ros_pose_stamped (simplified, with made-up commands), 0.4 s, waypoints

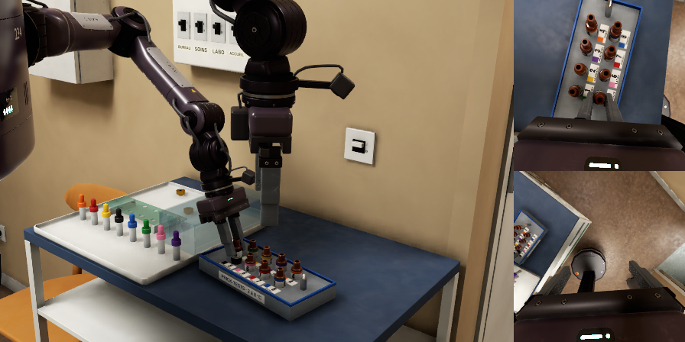R 505 -199 355, 0 0 -100, 0 -100 0, 110. L 476 258 66, 27 -23 -94, -65 -76 0, 22. Base. Camera 452 -897 620, 6 95 -31, 100 -5 2
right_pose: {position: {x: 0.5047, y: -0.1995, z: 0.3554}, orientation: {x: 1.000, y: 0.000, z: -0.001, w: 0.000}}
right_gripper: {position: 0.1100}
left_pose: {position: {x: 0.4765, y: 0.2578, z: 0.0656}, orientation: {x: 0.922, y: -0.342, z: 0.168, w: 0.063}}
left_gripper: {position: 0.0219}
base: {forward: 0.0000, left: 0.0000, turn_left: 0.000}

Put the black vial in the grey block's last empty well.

right_pose: {position: {x: 0.5044, y: -0.1995, z: 0.3554}, orientation: {x: 1.000, y: 0.000, z: -0.001, w: 0.000}}
left_pose: {position: {x: 0.4759, y: 0.2578, z: 0.0489}, orientation: {x: 0.922, y: -0.343, z: 0.168, w: 0.063}}
left_gripper: {position: 0.0000}
base: {forward: -0.0001, left: 0.0000, turn_left: 0.000}
